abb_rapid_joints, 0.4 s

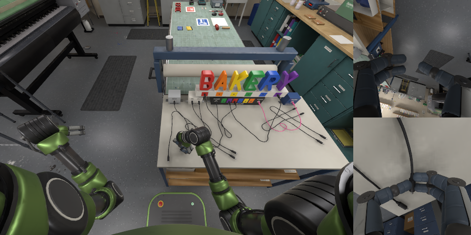R joints -22 -7 120 24 -79 150, 407 -34 17, -5 4 -100, -56 -83 0, 2, tips 0 -9 125, 12 10 130, -12 10 131. L joints 43 7 134 -11 -104 -120, 425 488 188, 48 -12 -87, -10 98 -19, 21, tips 0 20 130, 12 -18 131, -12 -18 131. Torso joints 599. Base. Head 0 55. Camera 104 1 774, 57 0 -82, 0 -100 0
T_ROB_R: MoveAbsJ [-21.9,-7.4,119.8,24.0,-79.5,150.1], vmax, fine, tool0;
T_ROB_R: g_MoveTo 1.8;
T_ROB_R: Set_thumb [0.0,-9.1,125.0];
T_ROB_R: Set_index [11.5,9.8,130.1];
T_ROB_R: Set_middle [-11.5,9.9,130.9];
T_ROB_L: MoveAbsJ [42.8,7.2,133.8,-11.1,-103.7,-120.5], vmax, fine, tool0;
T_ROB_L: g_MoveTo 20.6;
T_ROB_L: Set_thumb [0.0,19.6,129.5];
T_ROB_L: Set_index [11.5,-18.2,130.7];
T_ROB_L: Set_middle [-11.5,-18.1,130.8];
Set_torso [599.0];
Set_base [0.0,0.0,0.0];
Set_head [-0.1,55.0];

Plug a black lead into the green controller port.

T_ROB_R: MoveAbsJ [-24.0,-2.2,131.6,24.1,-94.1,141.5], vmax, fine, tool0;
T_ROB_R: g_MoveTo 0.0;
T_ROB_R: Set_thumb [0.0,7.0,114.0];
T_ROB_R: Set_index [11.5,-6.2,119.8];
T_ROB_R: Set_middle [-11.5,-8.3,119.6];
T_ROB_L: g_MoveTo 20.5;
T_ROB_L: Set_thumb [0.0,19.5,129.6];
T_ROB_L: Set_index [11.5,-17.9,130.6];
T_ROB_L: Set_middle [-11.5,-18.8,130.6];
